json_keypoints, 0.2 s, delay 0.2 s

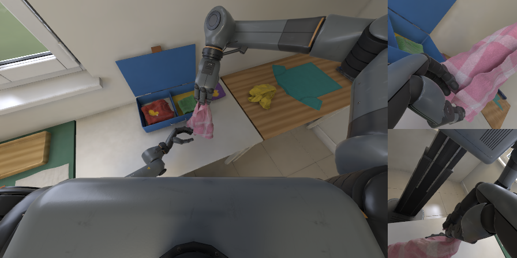R 427 -50 364, -8 3 -100, -94 33 8, 0, tips 13 42 124, 24 48 124, 6 53 126, -13 48 121. L 393 17 124, 7 -99 -13, -100 -7 0, 30, tips 17 -24 124, 26 -70 125, 6 -70 125, -15 -70 121. Base. Head 0 63. Camera 113 0 745, 45 0 -89, 0 -100 0
{"right": {"points": [436.7, -53.5, 483.4, 436.8, -53.6, 363.0, 418.0, -46.9, 364.6], "thumb": [13.5, 41.6, 124.0], "index": [23.6, 48.2, 124.2], "middle": [5.6, 52.7, 126.5], "ring": [-12.6, 47.6, 120.9]}, "left": {"points": [384.8, 136.0, 139.2, 367.5, 15.6, 124.0, 417.7, 18.9, 124.0], "thumb": [16.7, -23.5, 124.0], "index": [25.6, -70.4, 125.0], "middle": [5.6, -70.4, 125.0], "ring": [-14.7, -70.3, 121.1]}, "base": [0.0, 0.0, 0.000], "head": [-0.002, 1.099]}

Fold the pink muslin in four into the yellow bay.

{"right": {"points": [436.6, -53.4, 483.3, 436.7, -53.5, 362.9, 417.9, -46.8, 364.5], "thumb": [21.5, 74.9, 108.0], "index": [21.6, 30.2, 115.4], "middle": [5.6, 39.1, 119.4], "ring": [-13.1, 47.4, 120.9]}, "left": {"points": [386.6, 109.9, 136.4, 369.2, -10.5, 121.0, 419.4, -7.2, 120.9], "thumb": [16.7, -24.2, 124.0], "index": [25.8, -70.3, 125.0], "middle": [5.6, -70.8, 125.0], "ring": [-14.9, -69.9, 121.2]}}
